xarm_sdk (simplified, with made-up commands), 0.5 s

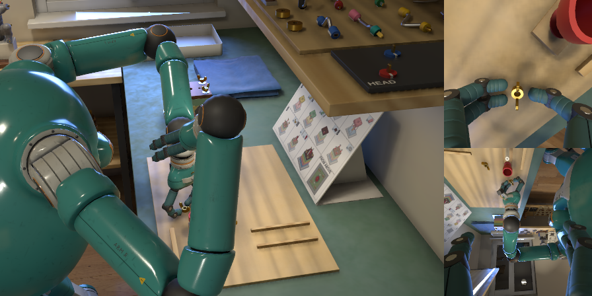R 302 -243 332, 8 76 -64, -100 10 -1, 126, tips 0 -75 146, 12 74 147, -12 74 147. L 352 -36 7, -1 -1 -100, -92 -40 1, 26, tips 0 22 129, 12 -21 130, -12 -21 130. Base. Camera -23 -1096 877, 35 78 -52, 91 -42 0
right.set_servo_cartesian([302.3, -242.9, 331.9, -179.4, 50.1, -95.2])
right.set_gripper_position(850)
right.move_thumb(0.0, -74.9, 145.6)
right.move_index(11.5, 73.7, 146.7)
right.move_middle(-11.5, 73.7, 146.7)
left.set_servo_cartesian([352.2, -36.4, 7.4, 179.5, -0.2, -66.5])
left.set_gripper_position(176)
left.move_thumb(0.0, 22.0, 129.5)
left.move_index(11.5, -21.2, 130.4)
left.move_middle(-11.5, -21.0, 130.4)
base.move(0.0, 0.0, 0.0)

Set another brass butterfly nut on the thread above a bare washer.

right.move_index(11.5, 73.6, 146.8)
right.move_middle(-11.5, 73.6, 146.8)
left.set_servo_cartesian([352.0, -36.5, 6.2, 179.5, -0.2, -66.5])
left.set_gripper_position(68)
left.move_thumb(0.0, 16.1, 129.5)
left.move_index(11.5, -11.4, 130.3)
left.move_middle(-11.5, -11.2, 130.2)
